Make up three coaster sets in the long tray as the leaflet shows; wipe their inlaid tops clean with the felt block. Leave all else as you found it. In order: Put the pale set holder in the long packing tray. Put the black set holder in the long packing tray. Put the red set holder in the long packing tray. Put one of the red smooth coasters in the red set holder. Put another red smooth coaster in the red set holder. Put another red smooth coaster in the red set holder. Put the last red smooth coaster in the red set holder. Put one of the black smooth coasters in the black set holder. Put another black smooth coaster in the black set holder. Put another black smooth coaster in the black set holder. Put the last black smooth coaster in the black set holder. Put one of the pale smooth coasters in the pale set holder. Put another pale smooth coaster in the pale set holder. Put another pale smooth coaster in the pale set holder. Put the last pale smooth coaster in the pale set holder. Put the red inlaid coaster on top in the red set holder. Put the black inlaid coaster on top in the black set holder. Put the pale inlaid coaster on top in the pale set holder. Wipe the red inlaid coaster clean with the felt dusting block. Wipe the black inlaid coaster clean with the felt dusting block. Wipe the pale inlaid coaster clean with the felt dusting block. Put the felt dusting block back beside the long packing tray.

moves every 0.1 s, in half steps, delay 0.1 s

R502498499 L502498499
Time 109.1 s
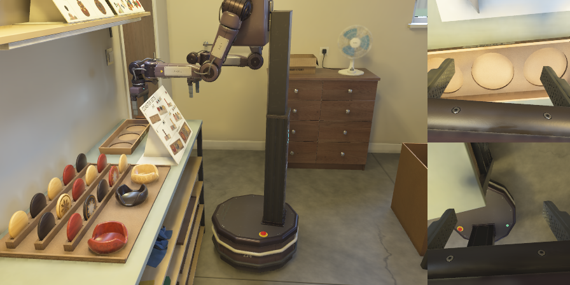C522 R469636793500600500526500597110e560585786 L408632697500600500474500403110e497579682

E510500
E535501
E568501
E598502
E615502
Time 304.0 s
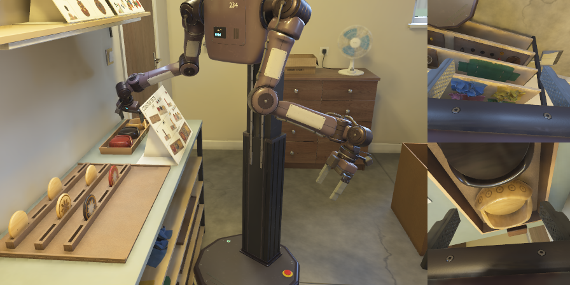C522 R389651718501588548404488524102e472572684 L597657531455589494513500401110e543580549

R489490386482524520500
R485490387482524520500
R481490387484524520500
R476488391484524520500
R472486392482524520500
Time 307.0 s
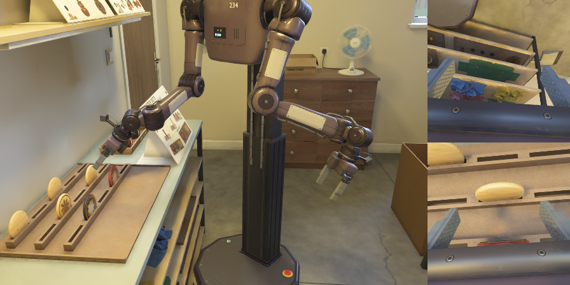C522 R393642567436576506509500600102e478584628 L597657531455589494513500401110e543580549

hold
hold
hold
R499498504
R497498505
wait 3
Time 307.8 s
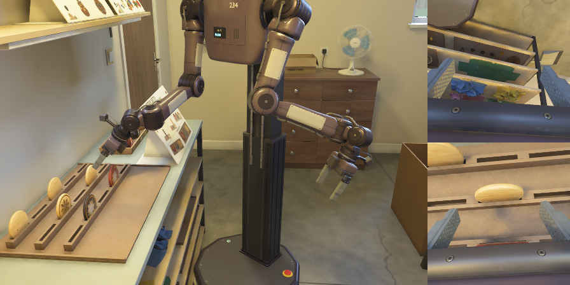C522 R392642568436576506508500600102e478584628 L597657531455589494513500401110e543580549

R495510503
R487524505
R473546506
R462562504
R462560504
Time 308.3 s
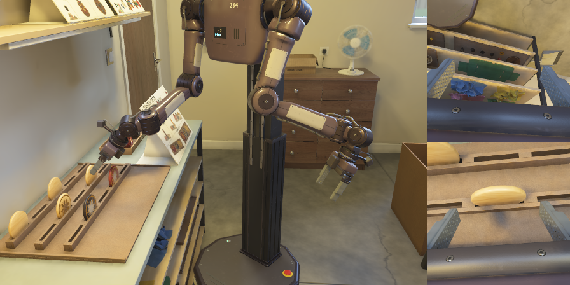C522 R388650568436576506509499600102e476584627 L597657531455589494513500401110e543580549

R468546505
R479528505
R491514504498500500460
R497506503500500500460
R499502504500500500460
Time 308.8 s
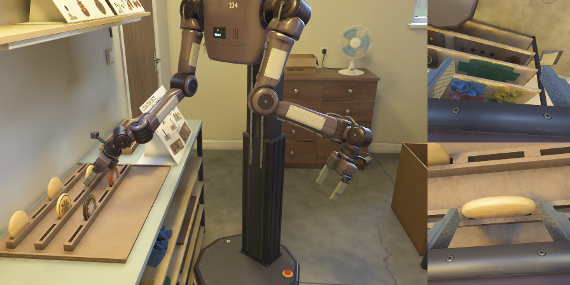C522 R381660569436576506509500600102e471582622 L597657531455589494513500401110e543580549

hold
R500500502500500500460
R500500502500500500460
R500500502500500498490
R500500502500500498490
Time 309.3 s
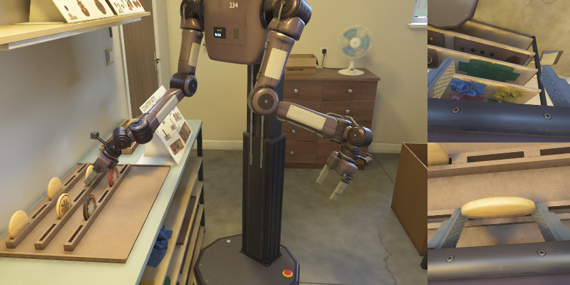C522 R381660569436576506509500600086e471581622 L597657531455589494513500401110e543580549

R500500502500500500490
hold
hold
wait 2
R500482502
R500460502
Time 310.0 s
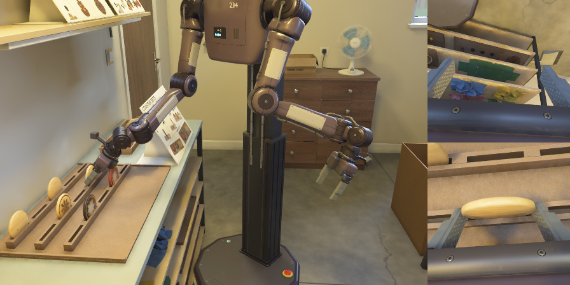C522 R381660569436576506509500600086e471581622 L597657531455589494513500401110e543580549

R500430502
R499408504
R492400518503498497500
R479408535507492494500
R463444564510486488500e472502549
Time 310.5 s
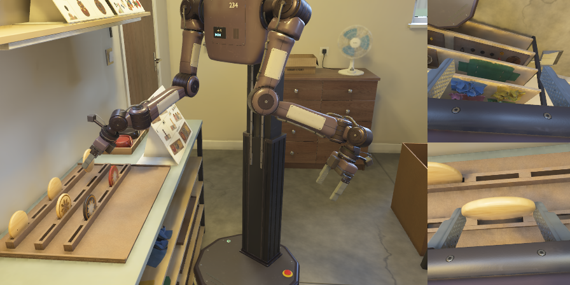C522 R380640570437577506508499600086e472583627 L597657531455589494513500401110e543580549

R452482588513482483500
R455498604517478482500
R466500608518476480500
R481502609518474480500
R494504610518474480500
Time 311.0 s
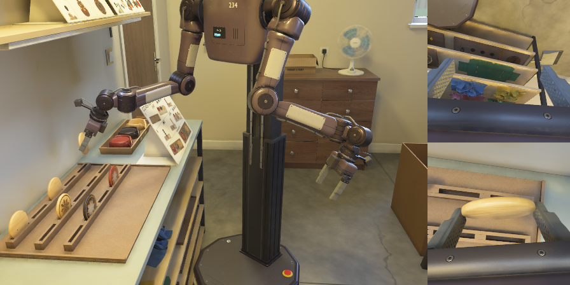C522 R369633593448585506488486598086e467584642 L597657531455589494513500401110e543580549

R502510612518476480500
R508514611518476478500
R518518609518474478500
R524520609518474480500
R529520610518476480500
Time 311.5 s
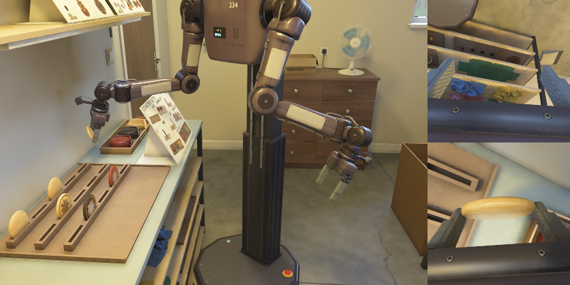C522 R370637623465593510460475588086e473584651 L597657531455589494513500401110e543580549

R530518610518476480500
R530518608518476478500
R530518610518476478500
R529516610518474480500
R528514608518474480500
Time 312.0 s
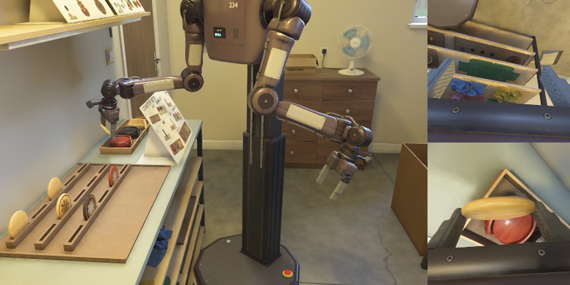C522 R377643654481596520435472571086e477583658 L597657531455589494513500401110e543580549

R529512610520476479500
R527510611520476479500
R525508611518474480500
R523508612518474480500
R519506613518476478500
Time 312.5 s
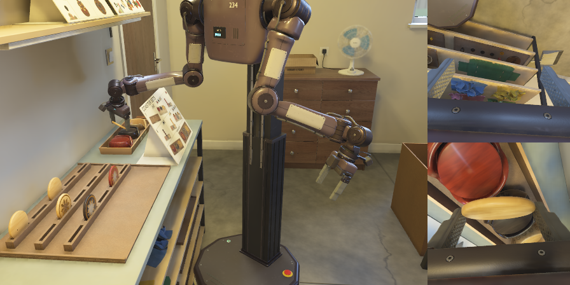C522 R384646684493594534415477547086e477580669 L597657531455589494513500401110e543580549

R517504613518476478500
R514504612518474480500
R512504612518474480500
R512502610518474480500
R510500600517476482500
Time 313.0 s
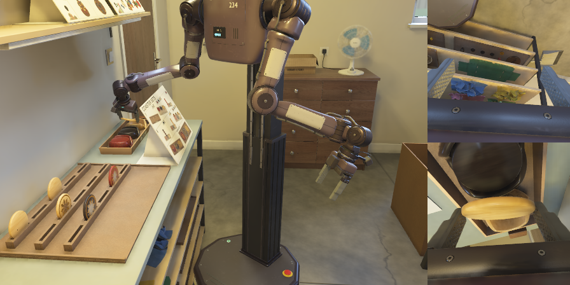C522 R388648716502587549403490522086e472573682 L597657531455589494513500401110e543580549

R507500576513482487500
R505498548508490492500
R503496522505494495500
R503498505
hold
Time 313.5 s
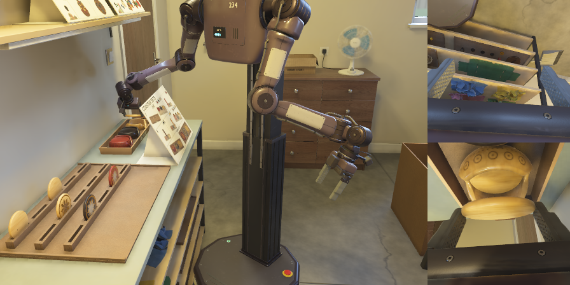C522 R388649734504581559400500507086e467567689 L597657531455589494513500401110e543580549

hold
hold
hold
R503498497
hold
R503496497
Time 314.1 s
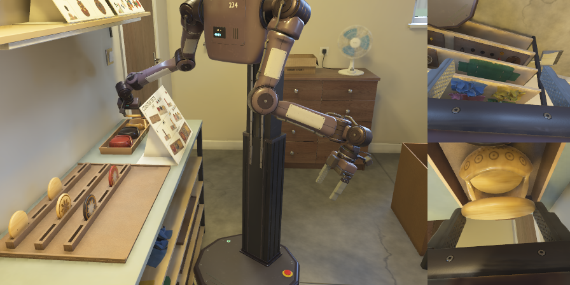C522 R389649734504581559400500506086e467567689 L597657531455589494513500401110e543580549

hold
hold
hold
R502508510
R504522520
R503540524e475502489
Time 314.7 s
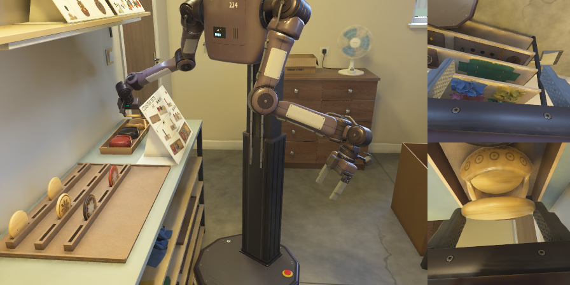C522 R389650734504581559400500506086e467567689 L597657531455589494513500401110e543580549

R503556524
R503552516
R504540507
R503524503
R505514503498500500510
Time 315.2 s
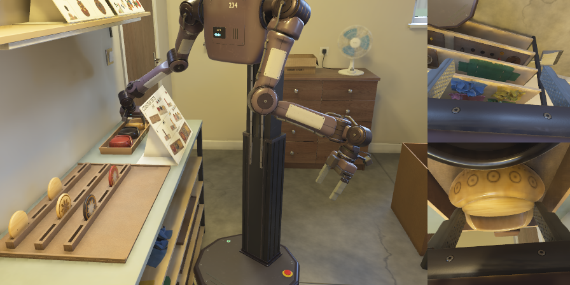C522 R389662739504581559400500506087e458567685 L597656531455589494513500401110e543580549

R504506501498500500500
hold
R502500502
hold
hold
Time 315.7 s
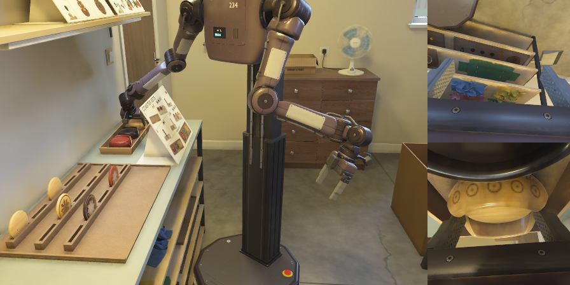C522 R389664740504581559400500506086e456567684 L597657531455589494513500401110e543580549

hold
hold
hold
hold
R502484500
R501468496
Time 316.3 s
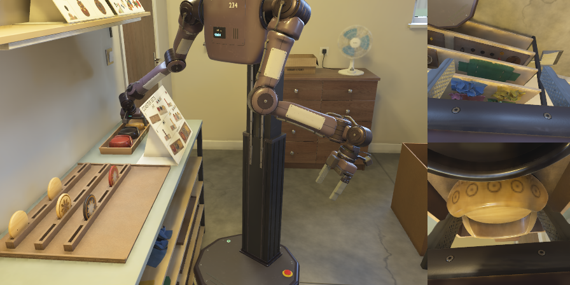C522 R389665740504581559400500506097e456567684 L597657531455589494513500401110e543580549

R502448483497504503500
R500436463493508508505
R495448431491516514500
R493474401486524520500
R489488386482526520500
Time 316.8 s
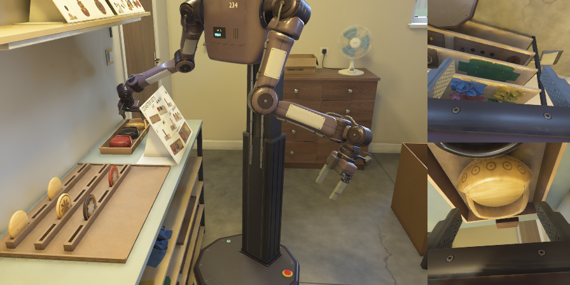C522 R388652728502585553401493515097e470571685 L597657532455589494513500401110e543580549

R487490384480526521500
R487488386482526520500
R488488388482526520500
R488488388482526522500
R488488388482526522500
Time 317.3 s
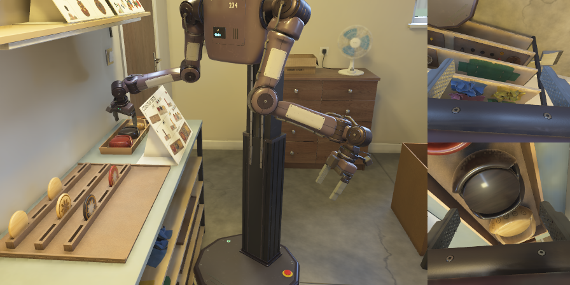C522 R385649700497592539410480539102e474578675 L597657531455589494513500401110e543580549

R489486388482524520500
R488484388480524521500
R488482388480526523500
R486482388482526522500
R486482390482526520500
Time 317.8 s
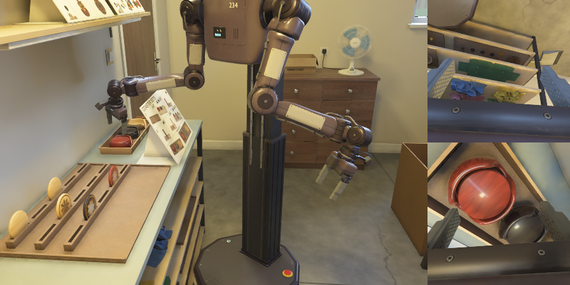C522 R381645668485596525428472564102e479583662 L597657531455589494513500401110e543580549

R486480390482524520500
R486482390482524522500e502506471
R486484390482526522500e496504474
R486488388482526520500
R486492388482524520500
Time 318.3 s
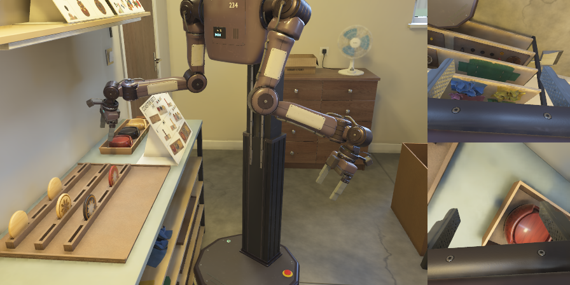C522 R377641637470594514452473583102e480584655 L597657531455589494513500401110e543580549

R486496390480524523500
R486500390480526523500
R486502390482526522500
R484504391482524522500
R484504393482524520500
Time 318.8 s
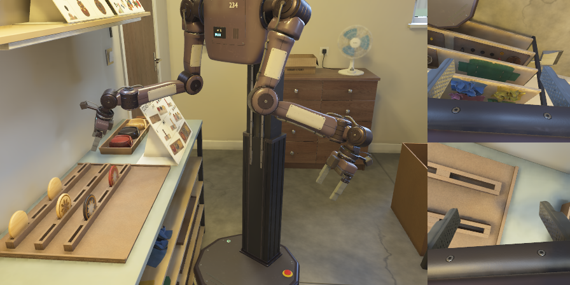C522 R373640606454588507480481596102e474585647 L597657531455589494513500401110e543580549

R486504392482524520500
R488502398482524520500
R490502410484522520500
R492500434489516515500
R495500460493508508500
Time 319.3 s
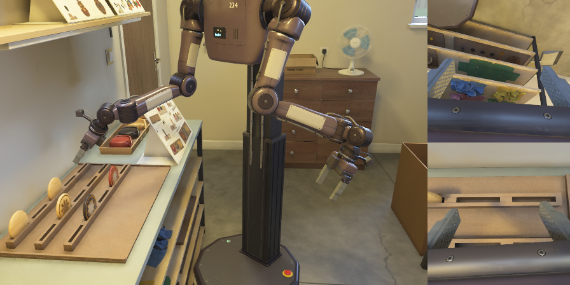C522 R369642578439579506505496600102e469582627 L597657531455589494513500401110e543580549

R499498486497504503500
hold
R501500504
R500500502
hold
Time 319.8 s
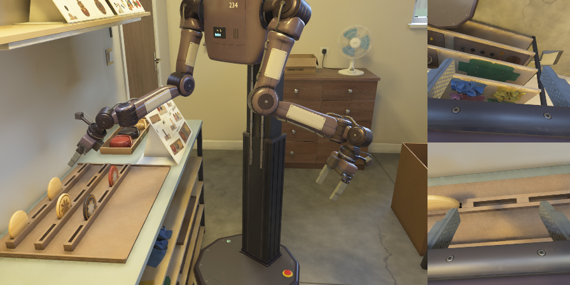C522 R368642572436577506510500600102e468581622 L597657531455589494513500401110e543580549

B504503500
B512510500
B521517500
B529523500
R502500491 B535528500
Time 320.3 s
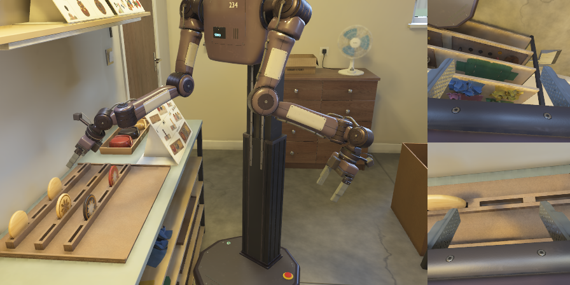C522 R368642567436577506509500600102e467581616 L596656526455589494513500401110e543580543

B541533500
B546537500
B549540501
B551541501
B551541500
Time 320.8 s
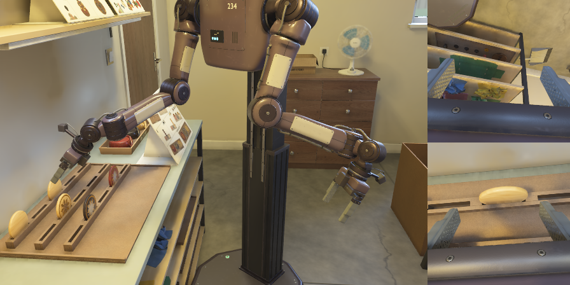C522 R366642536436577506509500600102e465581586 L594657496455589494513500401110e541580513

B551540500
B548539500
B544536500
B539532500
B533526500
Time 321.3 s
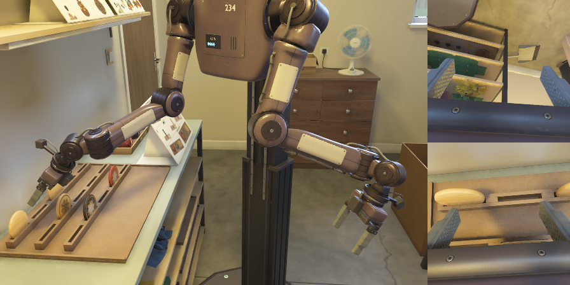C522 R363642501436577506509499600102e463581552 L592657460455589494513500401110e539580478

B526520500
B518514500
B510508500
hold
hold
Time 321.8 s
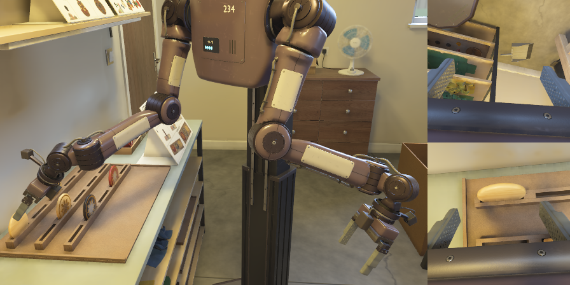C522 R362642484436577506509499600102e462581536 L591657444455589495513500401110e537580461

hold
hold
hold
R494512499
R487526505
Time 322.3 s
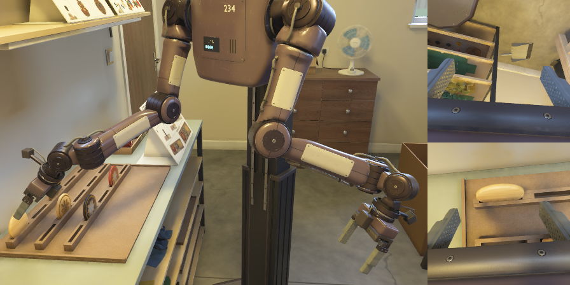C522 R362642485436577506509500600102e462581535 L591657445455589494513500401110e537580462

R473546508
R463562508
R463562508
R468550505
R478530503
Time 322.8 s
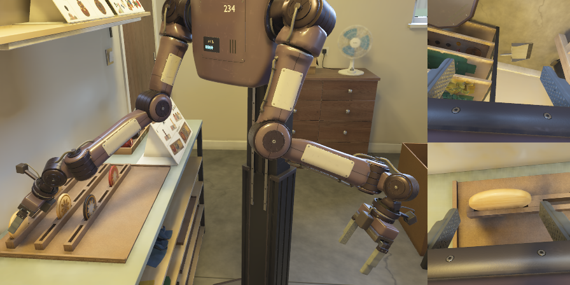C522 R354655486436577507509499600102e454577530 L591657444455589494513500401110e537580462

R491514504498498500460
R499506504498500500460
R501502504500500500460
R498498500500500500460
R500498502500500500490
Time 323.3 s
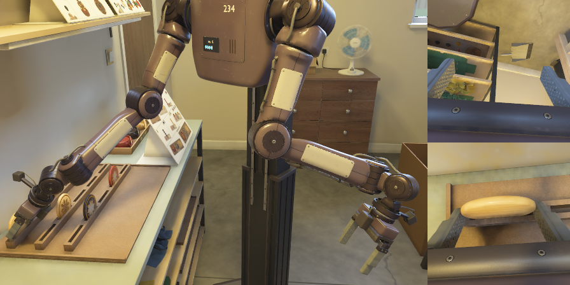C522 R351660486436577506509500600087e448574527 L591657444455589494513500401110e537580462

R500498502500500500490
R500498502500500500490
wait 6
R501498504
R499498506
hold
hold
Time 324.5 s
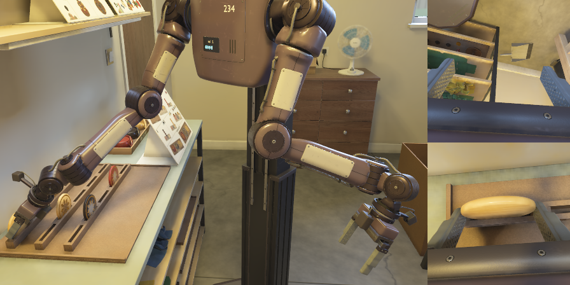C522 R351660486436577506509500600086e448573527 L591657444455589494513500401110e537580462

hold
R501480504
R499458504
R500428502
R501406506500498502500
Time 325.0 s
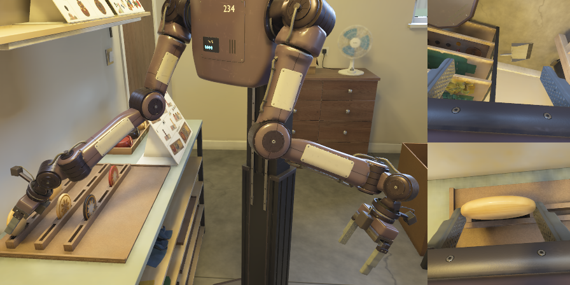C522 R351652487436577506509500600086e452577531 L591657444455589494513500401110e537580462

R508402525503494497500
R511414551508488490500
R517446578513480485500
R522478600517474482500
R524496609518472480500
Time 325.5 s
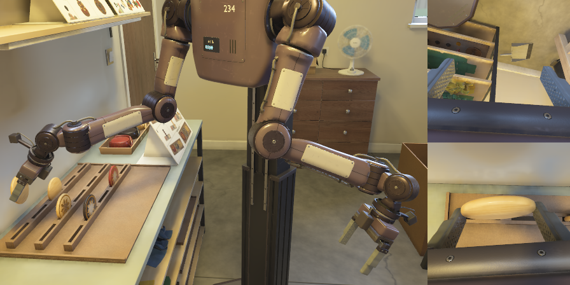C522 R354634499442582504497492600086e457582543 L591657444455589494513500401110e537580462

R524502609516472480500
R524502607516472480500
R526502607518472480500
R526502607518472480500
R524502607516472480500
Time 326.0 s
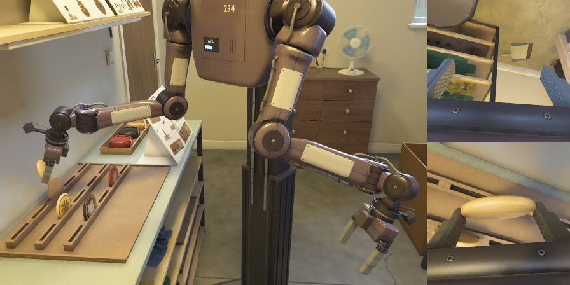C522 R360634529458590505467480592086e466584559 L591657444455589494513500401110e537580462

R524502607516474480500
R526502609518474480500
R524502609518472480500
R524504607518472480500 L502500502
R526504607516474480500
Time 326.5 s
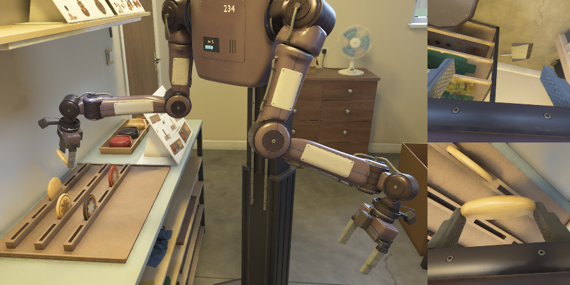C522 R366635559474596511440475576086e470585565 L591657444455589494513500401110e537580462

R526504609516474480500
R524504609518472480500
R524502609518472480500
R526502609518474480500
R524504609516474480500
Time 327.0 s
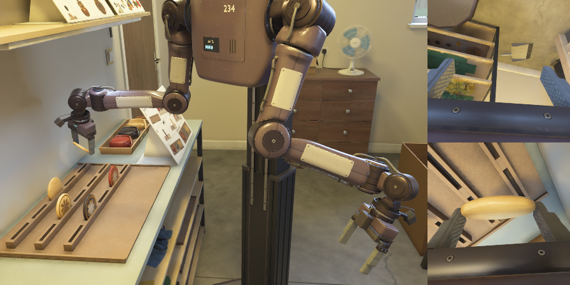C522 R372637589488597522418478553086e469583572 L591657445455589494513500401110e537580462

R524502609516472480500
R524502609518472480500
R524502609518472482500
R524502607517472482500
R523500605517474482500
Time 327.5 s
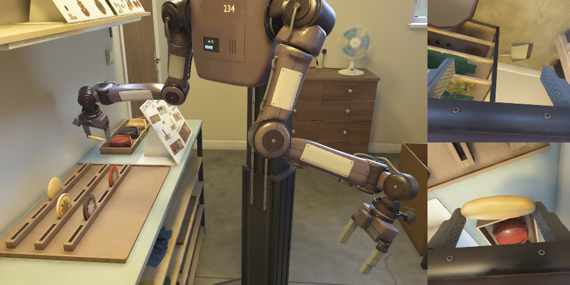C522 R378638620499593536404489525086e466578585 L591657445455589494513500401110e537580462

R522500600517476482500
R517500576511480485500
R511498549508488492500
R507496521505494497500
hold
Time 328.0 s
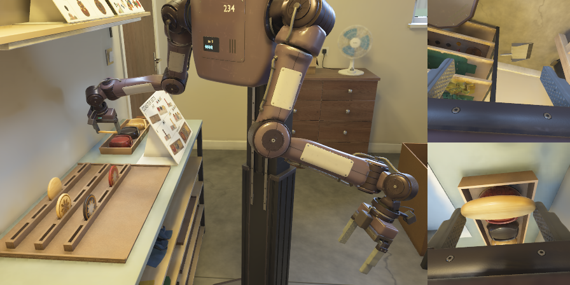C522 R381639641504588547400500507086e465571598 L591657445455589494513500401110e537580462

hold
R502498500
B499499500
B495496500
B489491500
